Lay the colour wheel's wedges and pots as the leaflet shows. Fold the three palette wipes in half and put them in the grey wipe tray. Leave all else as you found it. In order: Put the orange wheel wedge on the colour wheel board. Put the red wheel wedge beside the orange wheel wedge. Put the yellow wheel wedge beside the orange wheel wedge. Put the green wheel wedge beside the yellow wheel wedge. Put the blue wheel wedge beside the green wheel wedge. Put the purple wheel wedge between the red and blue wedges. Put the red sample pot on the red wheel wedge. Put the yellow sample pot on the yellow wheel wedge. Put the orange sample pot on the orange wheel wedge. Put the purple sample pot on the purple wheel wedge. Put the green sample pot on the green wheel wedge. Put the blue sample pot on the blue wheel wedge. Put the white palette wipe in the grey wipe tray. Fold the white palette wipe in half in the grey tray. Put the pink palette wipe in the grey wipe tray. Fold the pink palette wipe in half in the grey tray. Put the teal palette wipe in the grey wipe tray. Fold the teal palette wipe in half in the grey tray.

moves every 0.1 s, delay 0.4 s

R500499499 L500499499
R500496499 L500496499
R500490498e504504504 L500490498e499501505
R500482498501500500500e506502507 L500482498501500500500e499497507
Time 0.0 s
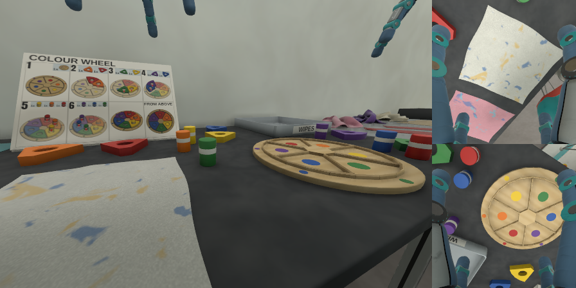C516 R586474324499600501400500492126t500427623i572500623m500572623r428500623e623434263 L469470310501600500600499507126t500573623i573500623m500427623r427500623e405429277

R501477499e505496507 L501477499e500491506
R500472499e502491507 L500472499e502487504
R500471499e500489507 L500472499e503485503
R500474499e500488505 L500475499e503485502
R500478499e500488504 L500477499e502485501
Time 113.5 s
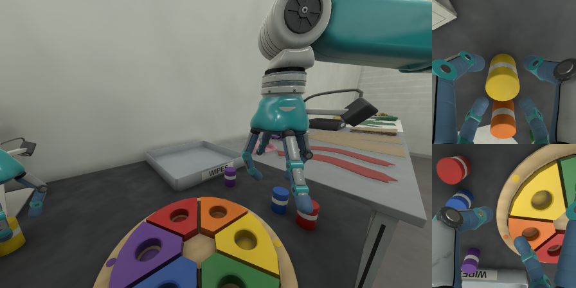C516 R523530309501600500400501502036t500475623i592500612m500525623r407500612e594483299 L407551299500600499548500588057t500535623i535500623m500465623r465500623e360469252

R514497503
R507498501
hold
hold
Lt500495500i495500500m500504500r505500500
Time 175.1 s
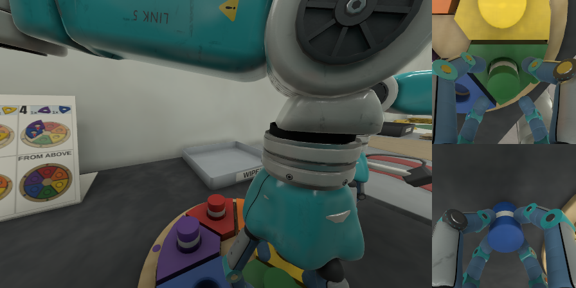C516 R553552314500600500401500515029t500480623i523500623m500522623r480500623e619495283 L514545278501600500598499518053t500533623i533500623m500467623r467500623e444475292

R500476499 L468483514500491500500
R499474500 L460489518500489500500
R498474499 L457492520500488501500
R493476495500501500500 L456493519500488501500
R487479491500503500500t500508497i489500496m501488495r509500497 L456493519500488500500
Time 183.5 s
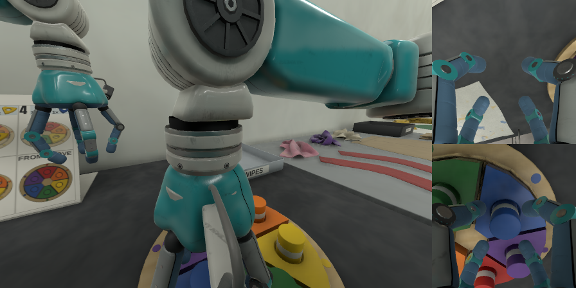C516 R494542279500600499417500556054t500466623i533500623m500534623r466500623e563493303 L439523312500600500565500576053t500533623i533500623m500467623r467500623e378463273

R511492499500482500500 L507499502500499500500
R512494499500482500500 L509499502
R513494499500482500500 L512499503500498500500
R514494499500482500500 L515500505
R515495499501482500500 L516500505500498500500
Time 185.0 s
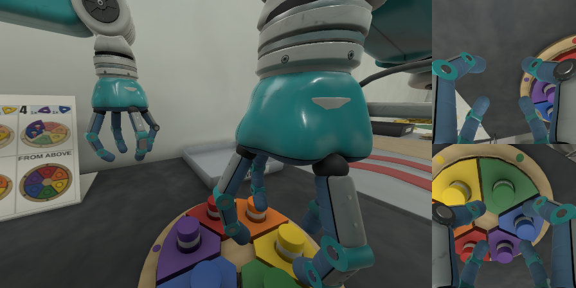C516 R511529279499600500402499480054t500466623i533500623m500534623r466500623e580484303 L456524318500600500559500580053t500533623i533500623m500467623r467500623e392465284

R512495498501483499500 L515500505
R511495498501486500500 L513500504501499500500
R509495499500489500500 L510499503501498500500
R507497499500491500500 L508499502
R504498499500494500500 L505499501
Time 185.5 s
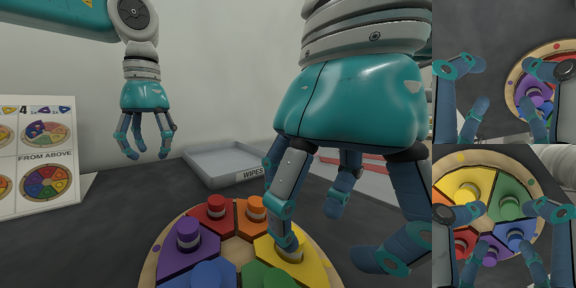C516 R519527278499600499414499449054t500466623i533500623m500534623r466500623e587483302 L465525321500600499557500582053t500533623i533500623m500467623r467500623e401466288

R502498499
hold
hold
hold
B500500504
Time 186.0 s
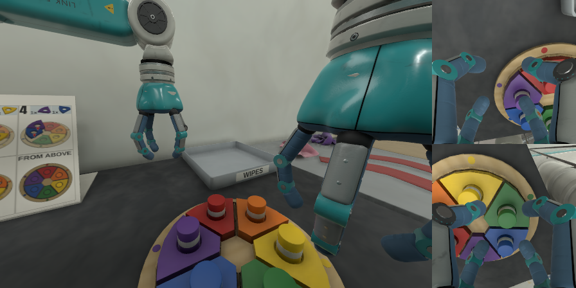C516 R523525278499600500426500433054t500466623i533500623m500534623r466500623e592482300 L470525323500600500555500584053t500533623i533500623m500467623r467500623e406466290

B500500511
B500500521
B500501530
R499499499 B500502537
B500503543
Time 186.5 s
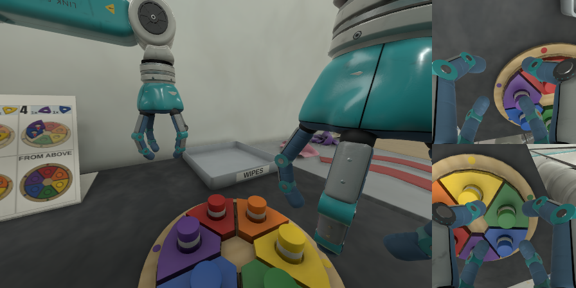C516 R523525278499600500426499432054t500466623i533500623m500534623r466500623e592482300 L470525323500600500555500584053t500533623i533500623m500467623r467500623e406466289

R499499500500499500500 L499499500 B500504550
B500506557
L499499500 B500508561
B500510566
B500512570
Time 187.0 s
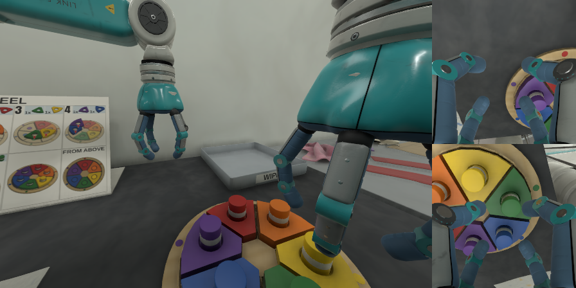C516 R523525278499600500426500432054t500466623i533500623m500534623r466500623e593482299 L470525323500600500555500584053t500533623i533500623m500467623r467500623e407466292

B499515572
B498517573
R500499500 B498520576
B499523580
L498499500 B500526580
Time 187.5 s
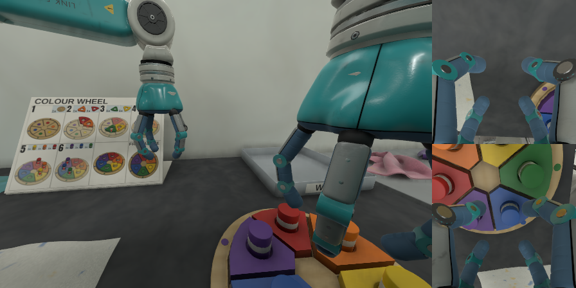C516 R523525278499600500427500432054t500466623i533500623m500534623r466500623e594482298 L470525323500600500555500584053t500533623i533500623m500467623r467500623e407466292

B500529578
B500532575
R500499499 B502535577
B504537582
L497500501500499500500 B505539574
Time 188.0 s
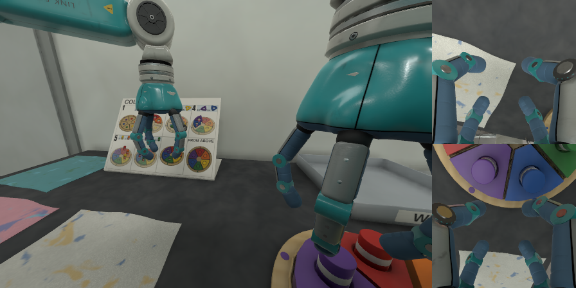C516 R523525278499600500427500432054t500466623i533500623m500534623r466500623e594482298 L469525323500600500555500584053t500533623i533500623m500467623r467500623e407466292

B506541553
L504498499 B506544542
B505547536
B504548529
B504550526
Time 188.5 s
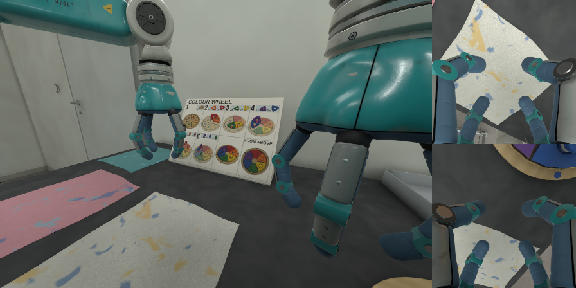C516 R523525278500600500427500432054t500466623i533500623m500534623r466500623e594482298 L469526323500600500554500584053t500533623i533500623m500467623r467500623e407466291

B504552519
L500499500 B503553510
B502554500
L502497498500501500500 B501555500
L500497497
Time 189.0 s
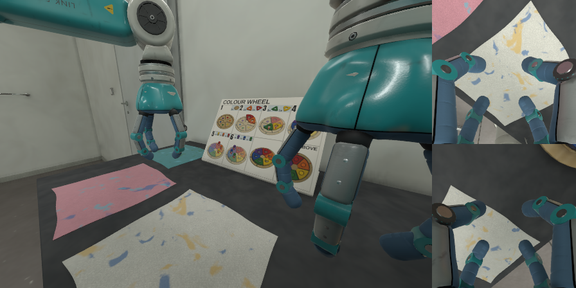C516 R523525278499600500427500432054t500466623i533500623m500534623r466500623e593482299 L469525324500600500554500584053t500533623i533500623m500467623r467500623e406466291

hold
hold
hold
hold
hold
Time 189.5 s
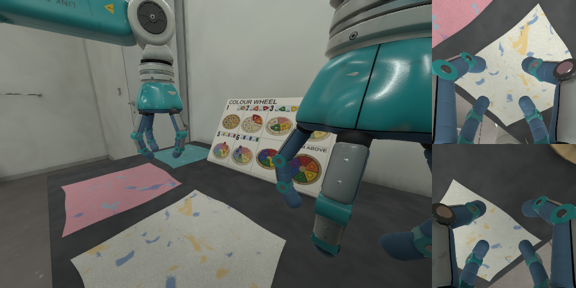C516 R523525278499600500427500432054t500466623i533500623m500534623r466500623e592482300 L470525323500600500555500583053t500533623i533500623m500467623r467500623e406466290

hold
Lt500501501i502500501m500499501r498500501 B500500500
Lt500508503i512500503m500492503r487500502
Lt500519504i532500502m500479504r468500501
Lt500529502i553500490m500468501r447500490
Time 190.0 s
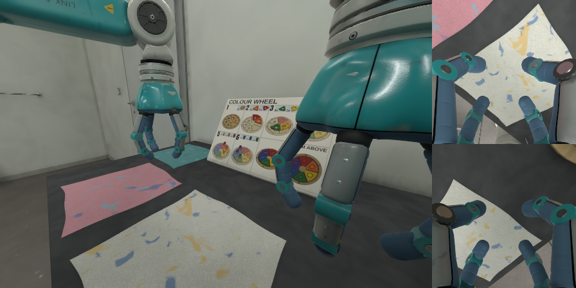C516 R523525278499600500427500432054t500466623i533500623m500534623r466500623e592482300 L470525323500600500555500583053t500533623i533500623m500467623r467500623e405466289

L500499499t500532498i547500487m500468498r453500487
Li533500484m500478496r467500485
Lt500512497i515500490
Li508500493r494500495
Lt500501499i505500496r497500497
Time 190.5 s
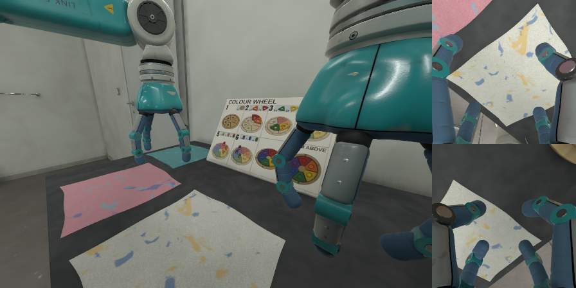C516 R523525278499600500427500432054t500466623i533500623m500534623r466500623e591482300 L470525323500600500555500583099t500556627i571500623m500443627r429500623e405466290

Rt500499500i502500501m500501500r499500500 Lr497500497
Rt500492502i512500502m500508502r490500502
Rt500482503i532500501m500521503r471500502 Lr498500498
Rt500471502i553500490m500532501r449500492 L500498499
Rt500469498i547500487m500532498r453500488 Lr498500498
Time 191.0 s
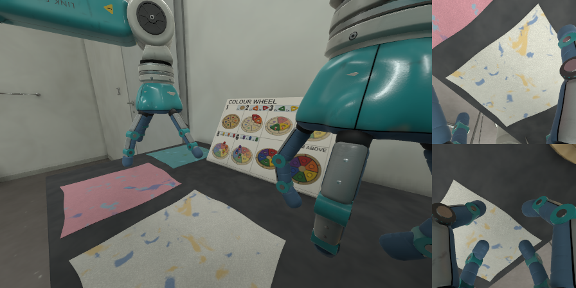C516 R523525278499600500427500432054t500466623i533500623m500534623r466500623e592482300 L469525323500600500555500583126t500573623i596500609m500427623r407500612e405466289

Ri534500485r468500487 Lr495500496
Rt500488497i514500492r485500491 L501498499
Ri508500494r491500493
Rr493500495
Rt500507500m500495499r494500496 L500500499t500493500m500506500
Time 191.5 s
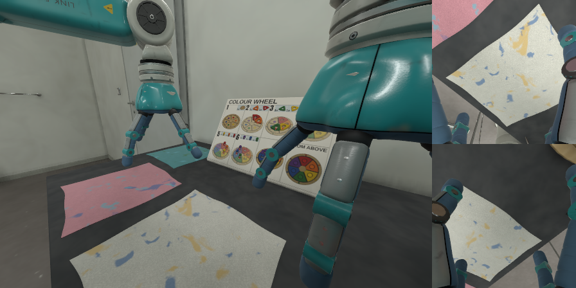C516 R523525278499600500427500432118t500435625i584500617m500566625r418500618e592482300 L469525323500600500555500583126t500573623i597500608m500427623r409500613e405466289

R498501499t500513500m500488500 L499502499t500487500m500513500
R496504500t500512500 L499504498t500488500
R494507500t500510500m500489500 L498507497t500490500m500511500
R492509500t500506500m500489500 L498510496t500493500m500511500
R491511501t500505500m500489500 L498512496t500495500m500512500
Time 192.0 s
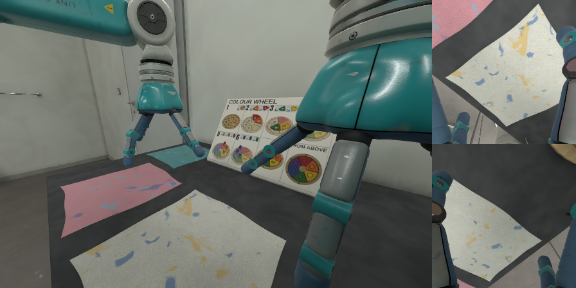C516 R523525278499600500427500432125t500431624i595500610m500569624r404500609e592482300 L470525323500600500555500583125t500569623i597500608m500431623r404500609e405466290

R491511501t500505500m500489500 L497512496t500495500m500512500
R491511501t500506500m500489500 L497512496t500495500m500512500
R491511501t500507500m500489500 L498512496t500493500m500512500
R491511501t500508500m500488500 L497512496t500492500m500511500
R491511500t500508500m500495500 L497512496t500492500m500505500
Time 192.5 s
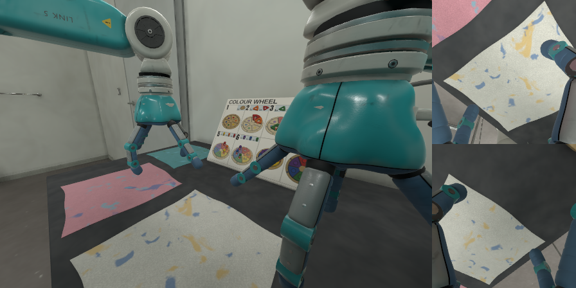C516 R518531279500600500427500432092t500445624i595500610m500550624r405500610e587486301 L468532322500600500555500583090t500554623i597500608m500451623r404500609e404470289

R491511501t500508500m500495500 L498512497t500492500m500505500
R491511501500501500500t500508500m500496500 L498512496t500490500
R491511501t500501499m500495499 L498512496t500496499i499500501m500508498
R491511501t500510498i499500500m500482495r501500500 L497512496t500499500i499500500m500501500
R491511500t500505500i502500498m500499500r499500499 L497512496t500496499m500504499
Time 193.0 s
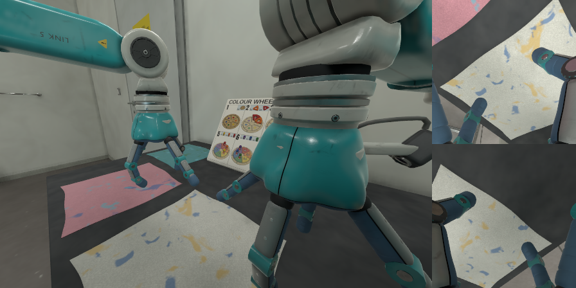C516 R513538280500600500427500432068t500457624i595500610m500538624r405500610e583491302 L467539320500600500555500583067t500543623i597500608m500463623r404500609e402473289

R491511500t500509499i501500499m500490498r499500499 L497512496t500486497i498500502m500515495r502500501
R491511501t500500501i503500497m500508502 L498512497t500496500i501500499m500498500r499500499
R492511501i503500497m500506501r497500497 L499512497
R494510500 L499510498r498500498
R496510500i502500498r497500497 L499507499i503500498r497500497
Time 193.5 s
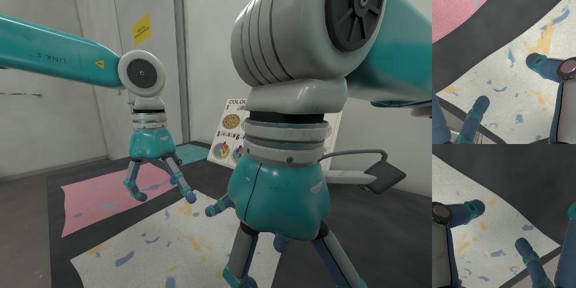C516 R509544280500600500426500432049t500466623i593500611m500528622r407500611e579494302 L466546319500600500555500583056t500537623i595500609m500468623r404500609e401477289

R498509500 L500506499i503500497
R499508499 L500507498
R499507499i502500498 L500507499i501500499r498500498
R499507499i502500498 L500506499
R500507499 L500506499
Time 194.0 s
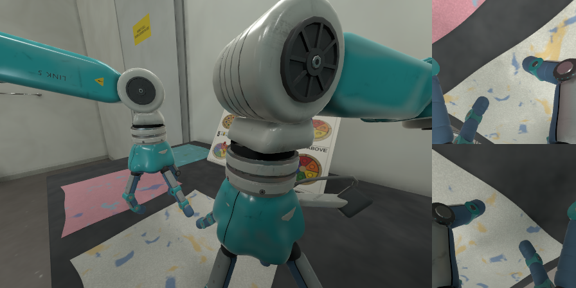C516 R506550281500600500426500432055t500465623i593500611m500534623r407500611e576498302 L465551318500600500555500583055t500534623i594500610m500466623r406500611e401480289

R500506499i505500496 L500505499
R500504499 L500504500
R500502499 L500502500r498500498
hold
L500499499
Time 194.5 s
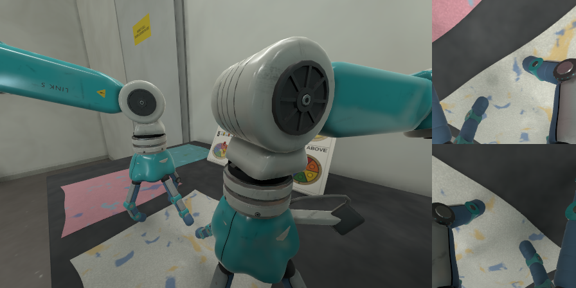C516 R505555281500600500426500432056t500465623i592500613m500535623r407500611e575501301 L465556318500600500555500583055t500534623i596500608m500465623r407500611e401483289

Lr498500498
hold
Lr498500498
Lr496500496
hold
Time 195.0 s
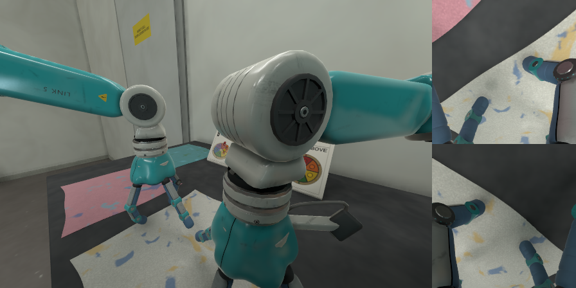C516 R505556281500600500426500432056t500465623i596500609m500535623r407500611e575502301 L465557318500600500555500583055t500534623i596500608m500465623r408500612e401483289

hold
R500500499 L500499499
R500501499 L500500499
R500501499 L500502499
R500501500 L500502499
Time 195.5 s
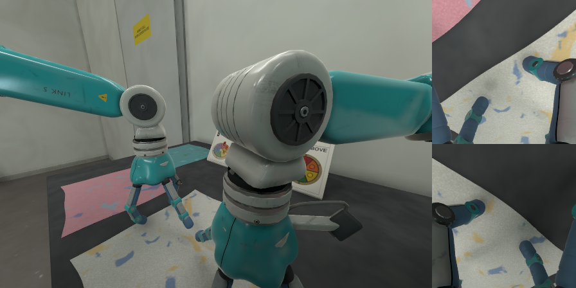C516 R505556281500600500426500432056t500465623i596500609m500535623r407500611e575502301 L465557318500600500555500583055t500534623i596500608m500465623r408500612e401483289

R500502500 L500502499
R500502499 L500502500
R500501499 L500502500
R500501499 L501501499
R500502499 L501501499
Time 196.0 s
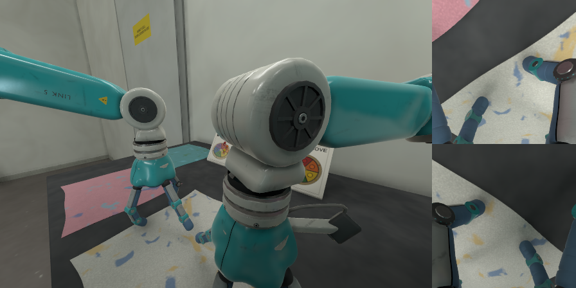C516 R505557281500600500426500432056t500465623i596500609m500535623r407500611e575502300 L465558318500600500555500583055t500534623i596500608m500465623r408500612e401484289

R500502499 L500502499
R500501499 L500502499
R500502499 L500502499
Lm500500501
Lt500501501
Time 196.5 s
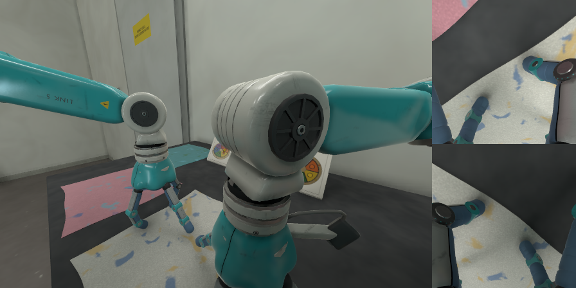C516 R505559281500600500426500432056t500465623i596500609m500535623r407500611e576503300 L465560318500600500555500583055t500534623i596500608m500465623r408500612e402485289

Rt500502500m500498500 Lt500500501
Rt500507498i499500501m500491498r498500498 Lt500493499i498500502m500511498r497500497
R501501500t500512497i496500503m500484496r501500501 Lt500486496i495500504m500520494r499500500
Rt500514496i494500505m500481494r504500503 Lt500485495m500522493r503500502
Rt500515495i494500505m500481493r505500504 L499501498t500486496i495500504m500516495r504500503
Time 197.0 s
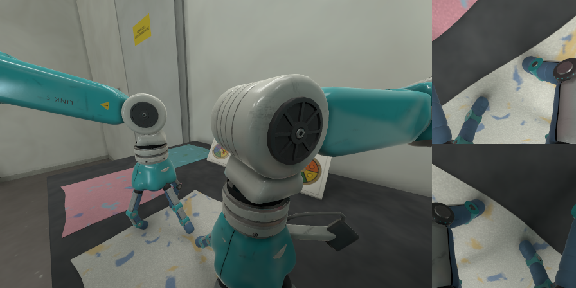C516 R505559281500600500426500433056t500465623i596500609m500534623r407500611e575503300 L465560318500600501555499583055t500534623i596500608m500465623r408500612e402485289

R499500498t500495502i504500497m500509503r496500496 L499500498t500507503i504500497m500489504r495500496
Rt500490504 Lt500513505
R501498500t500489504i504500496r496500497 Lt500514504
Rt500491503i503500497m500509502r498500498 Lt500514504m500490503
Rt500492502i503500497m500507502r498500498 Lt500513503m500492502
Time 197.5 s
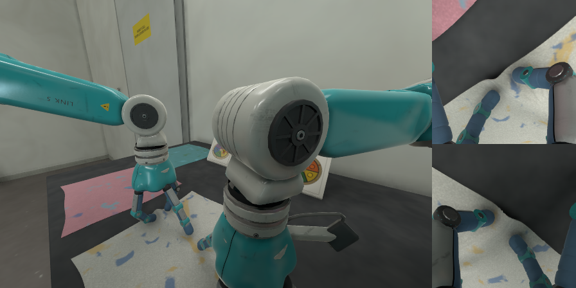C516 R505560281500600500426500432022t500480619i591500613m500515617r411500614e576503300 L465561318500600500555500583021t500519619i591500613m500485617r411500614e402486289

Rt500492502i502500498m500506502r496500497 Lt500512503m500492502
Rt500492502 Lt500512502m500492502
Rt500493502m500505502 Lt500512502m500492502
R501501500i502500498 Lm500492502
Ri502500498m500506501 L500501500t500510502
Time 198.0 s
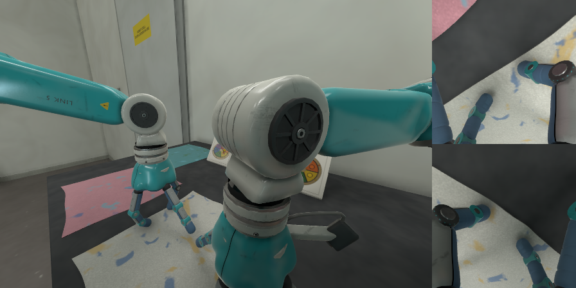C516 R505559281500600500426500432045t500471622i593500611m500529622r407500611e576503300 L465560318500600500555499583043t500528622i596500609m500472622r404500609e402485289

Rt500494501m500506501 Lm500492502
Rt500497501i504500496m500502501 Lt500505501m500496501
Rt500504500m500497500 Lt500496500m500503500
Rm500496500 Lt500495500m500505500
Rt500505500m500495500 Lt500494500
Rt500506500 Lt500494500
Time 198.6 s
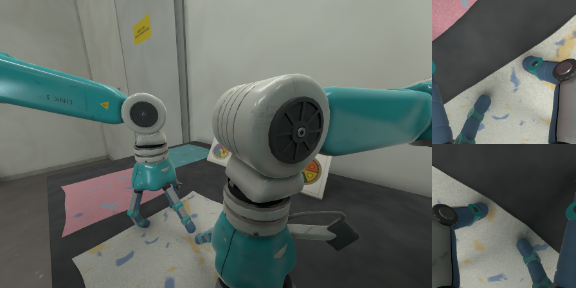C516 R505559281500600500426500432047t500470623i592500612m500530623r404500609e576503300 L465560318501600501555499583051t500534624i596500609m500469623r404500609e402485289

Rt500501500 Lt500493499m500501499
Rm500494499 Lt500496499m500504499
Rm500494500 Lt500484494i499500501m500522492r501500501
R500501499 L499501498t500474487i496500503m500535481r504500503
Rt500503499m500497499 Lt500470483i493500505m500538475r506500505
Rt500516494i503500498m500480491r503500502 L500500499t500479488m500526482r506500505
Rt500527487i501500500m500467480r505500504 Lt500515509i499500501m500481513r501500501
R500498499t500529483i497500502m500463473r505500504 L500498499t500511510i506500495m500485514r495500495
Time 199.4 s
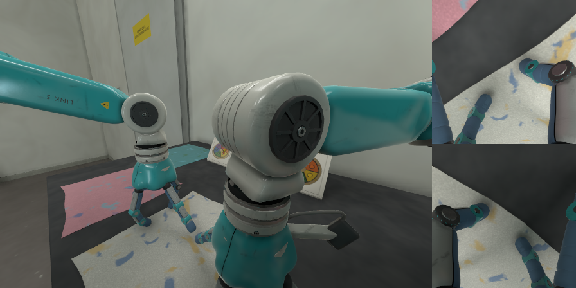C516 R505559281500600500426500432043t500470624i592500612m500527623r404500609e576503300 L465560318501600501555499583041t500528623i596500609m500474622r404500609e402485289

Rt500520488i494500504m500475482r505500504 Lt500508508m500487512
Rt500511495i494500504m500487493r505500504 Lt500497504i505500496m500496505
Ri497500502m500487493r505500504 Lt500491502m500502502
Rt500513493m500484490r506500504 Lt500488501m500503501
Rt500517490m500481486r506500504 Lt500494500m500505500
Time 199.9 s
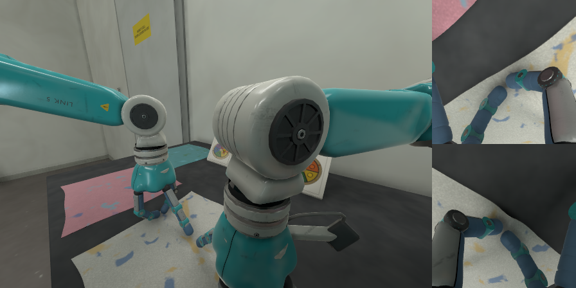C516 R505559281500600500426500433000t500492614i592500612m500501610r408500612e576503300 L465561318500600500555500583011t500514620i591500612m500490619r408500613e402486289

Rt500497506i509500493m500514510r493500495 Lm500506499
Rt500502505i514500489m500510509r489500491 Lt500498498m500506500
Rt500505504m500508508 Lm500506500
Rt500508502i510500492m500502504 Lm500506501
Rt500508500m500498501 Lm500507501
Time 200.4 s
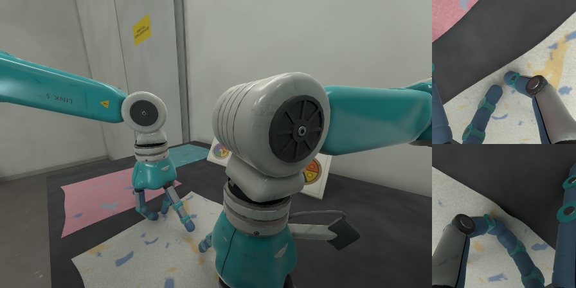C516 R505559281500600500426500432000t500493618i583500619m500500614r415500617e576503300 L465559318501600501555499583006t500509625i597500608m500489624r407500612e402485289

R499497499m500495500 L499500499t500497499m500508500
R499495499t500504499m500494500 L500498500t500486492i498500502m500519486r498500498
R500494500m500493500 L500497500t500475482i496500504m500531469r501500500
R500493500t500500499m500492501 L500495500t500470475i494500505m500538459
Rt500488499m500505497 L500494499t500483488i496500503m500526475r499500499
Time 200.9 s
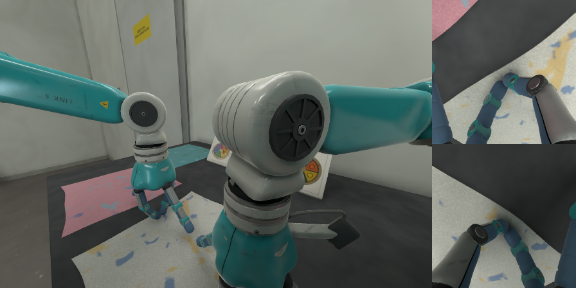C516 R505559281500600500426500433000t500497624i594500610m500509624r407500612e576503300 L465560318500600500555499583000t500508624i597500608m500497624r407500612e402485289

Rt500481498m500514497 Lt500515503i501500499m500497497r494500495
Rt500479498m500524498 Lt500548504i504500496m500461503
Rt500476499m500530499 Lt500558501i505500496m500439500r495500495
Rt500472500m500531500 Lt500544498m500443501
Rt500469500m500530499 Lt500522496m500463496r497500497
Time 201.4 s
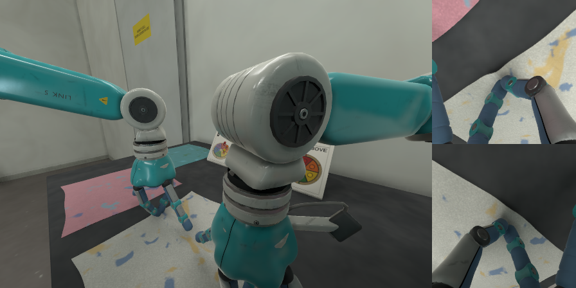C516 R505556281500600500426500432000t500495625i596500609m500507627r408500612e575502301 L465558318500600500555500583000t500504622i591500613m500498624r411500615e401484289

Rt500470499m500530499 Lr498500498
Rt500479499 Lr496500496
Rm500513499
hold
hold
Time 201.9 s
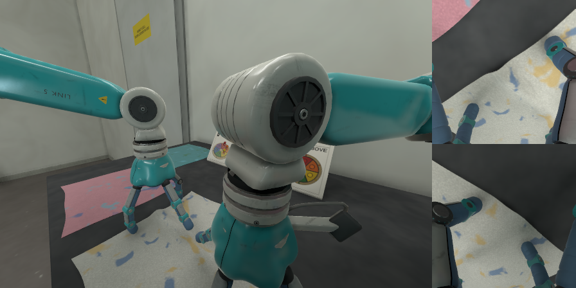C516 R505557281500600500426500432072t500457624i596500609m500542624r408500612e575502300 L465558318500600500555500583106t500562624i597500608m500443625r408500612e401484289

hold
hold
hold
hold
hold
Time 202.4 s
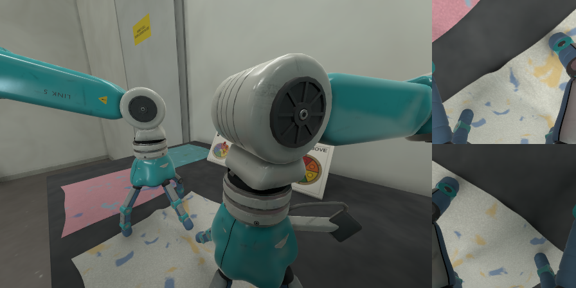C516 R505557281500600500426500432114t500436623i596500609m500564623r408500612e575502300 L465558318500600500555500583115t500564623i596500608m500436623r408500612e401484289

hold
hold
hold
hold
hold
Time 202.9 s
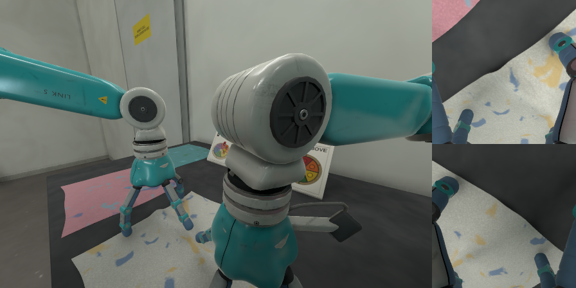C516 R505557281500600500426500432115t500436623i596500609m500564623r408500612e575502300 L465558318500600500555500583115t500564623i596500608m500436623r408500612e401484289

hold
hold
hold
hold
hold
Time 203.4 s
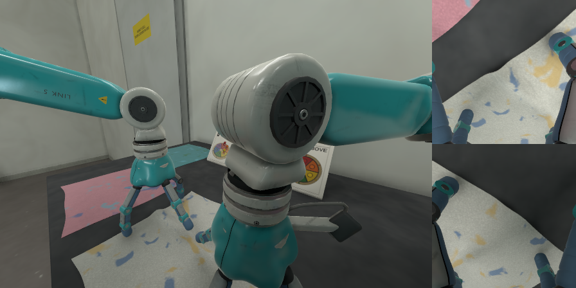C516 R505557281500600500426500432115t500436623i596500609m500564623r408500612e575502300 L465558318500600500555500583115t500564623i596500608m500436623r408500612e401484289

hold
hold
hold
hold
hold
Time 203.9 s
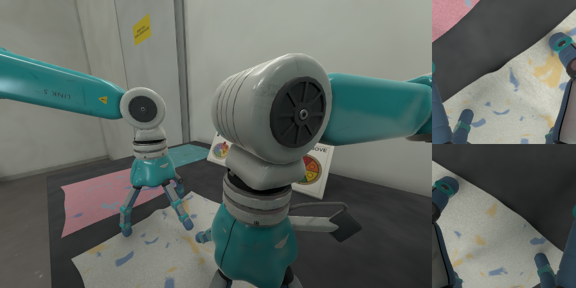C516 R505557281500600500426500432115t500436623i596500609m500564623r408500612e575502300 L465558318500600500555500583115t500564623i596500608m500436623r408500612e401484289

hold
hold
hold
hold
hold
